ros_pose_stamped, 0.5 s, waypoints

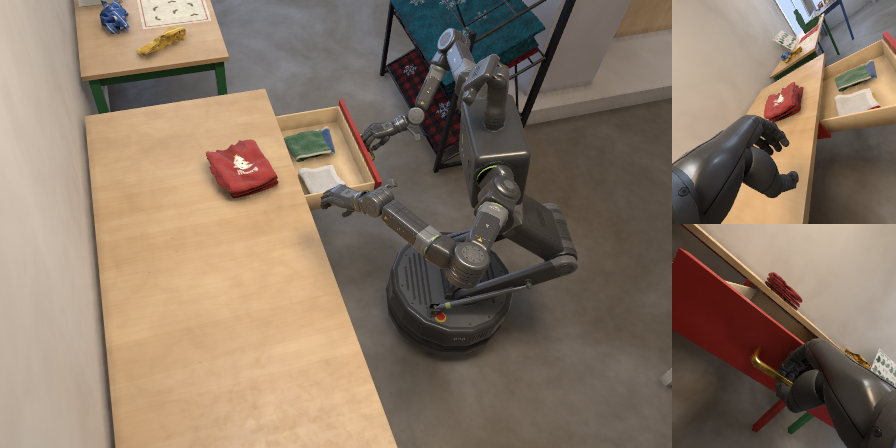R 383 -318 690, 46 13 -88, 84 24 48, 1, tips 16 41 121, 21 56 123, 4 58 123, -13 60 122, -27 61 110. L 535 187 933, 18 -17 -97, -71 66 -24, 40, tips 15 -20 124, 21 -74 125, 4 -74 125, -13 -75 122, -28 -77 109. Base. Camera 661 1394 2383, -6 -62 -78, -100 3 6
right_pose: {position: {x: 0.3828, y: -0.3182, z: 0.6901}, orientation: {x: 0.585, y: 0.772, z: 0.198, w: 0.150}}
right_gripper: {position: 0.0011}
right_thumb: {thumb_x: 0.0162, thumb_y: 0.0406, thumb_z: 0.1212}
right_index: {index_x: 0.0211, index_y: 0.0558, index_z: 0.1229}
right_middle: {middle_x: 0.0039, middle_y: 0.0577, middle_z: 0.1228}
right_ring: {ring_x: -0.0127, ring_y: 0.0596, ring_z: 0.1218}
right_little: {little_x: -0.0274, little_y: 0.0610, little_z: 0.1096}
left_pose: {position: {x: 0.5349, y: 0.1874, z: 0.9330}, orientation: {x: -0.397, y: 0.909, z: -0.113, w: 0.050}}
left_gripper: {position: 0.0399}
left_thumb: {thumb_x: 0.0145, thumb_y: -0.0196, thumb_z: 0.1241}
left_index: {index_x: 0.0213, index_y: -0.0744, index_z: 0.1251}
left_middle: {middle_x: 0.0041, middle_y: -0.0745, middle_z: 0.1252}
left_ring: {ring_x: -0.0126, ring_y: -0.0751, ring_z: 0.1216}
left_little: {little_x: -0.0276, little_y: -0.0770, little_z: 0.1095}
base: {forward: 0.0000, left: 0.0000, turn_left: 0.000}

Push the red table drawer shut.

right_pose: {position: {x: 0.3838, y: -0.3178, z: 0.6935}, orientation: {x: 0.584, y: 0.772, z: 0.199, w: 0.152}}
right_gripper: {position: 0.0000}
right_thumb: {thumb_x: 0.0199, thumb_y: 0.0705, thumb_z: 0.1058}
right_index: {index_x: 0.0199, index_y: 0.0399, index_z: 0.1169}
right_middle: {middle_x: 0.0043, middle_y: 0.0496, middle_z: 0.1212}
right_ring: {ring_x: -0.0124, ring_y: 0.0526, ring_z: 0.1197}
right_little: {little_x: -0.0267, little_y: 0.0556, little_z: 0.1089}
left_pose: {position: {x: 0.5348, y: 0.1875, z: 0.9330}, orientation: {x: -0.397, y: 0.909, z: -0.113, w: 0.050}}
left_gripper: {position: 0.0400}
left_thumb: {thumb_x: 0.0147, thumb_y: -0.0193, thumb_z: 0.1241}
left_index: {index_x: 0.0213, index_y: -0.0745, index_z: 0.1251}
left_ring: {ring_x: -0.0126, ring_y: -0.0752, ring_z: 0.1216}
left_little: {little_x: -0.0276, little_y: -0.0767, little_z: 0.1094}
base: {forward: 0.0001, left: 0.0003, turn_left: 0.000}
